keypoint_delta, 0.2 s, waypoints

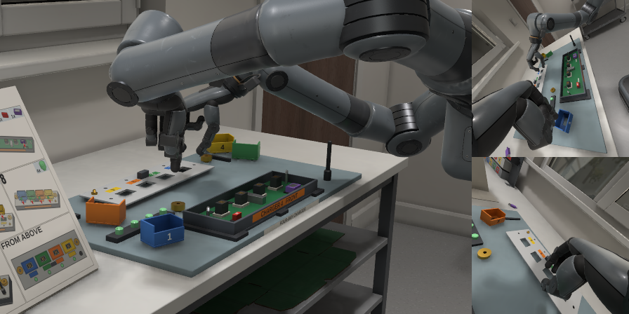R -73 379 1496, -12 99 -3, -99 -12 9, 20, tips 17 29 123, 25 66 124, 6 66 124, -13 40 66. L -87 320 1152, 0 100 0, -1 0 -100, 0, tips 24 -43 81, 23 -47 124, 6 -44 75, -13 -40 67. Base. Camera 476, 1 26 97, 100 -4 0

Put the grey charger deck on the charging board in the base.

R462500502502500500513503509t500504500i500499500m500498500r500500499 L500500500500500500500500500t501499500i500499500m500500500r500500500
